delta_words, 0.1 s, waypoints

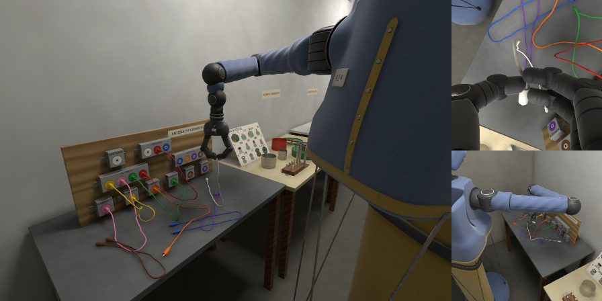R -45 347 944, -3 100 4, -98 -4 17, 0, tips 0 -13 161, 15 4 160, -15 12 160. Base. Camera 610, 0 31 95, 100 0 0

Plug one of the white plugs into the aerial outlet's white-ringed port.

R left 18 up 12 near 48 tipnear 1 ccw 5t500525481i500484489m500478488 B500500500
